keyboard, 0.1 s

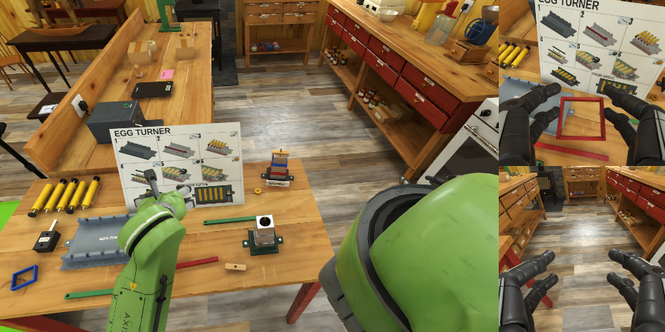R 544 605 482, -5 42 91, 100 0 6, 69, tips 18 -43 146, 18 43 146, -18 43 146, -18 -42 146. L -209 489 343, -26 64 72, 94 1 33, 55, tips 18 35 147, 18 -35 147, -18 -37 147, -18 38 147. Base. Camera 734, 0 73 68, 100 0 0

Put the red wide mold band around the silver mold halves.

L> d24 f3 w1 e2 middle 0 1 0
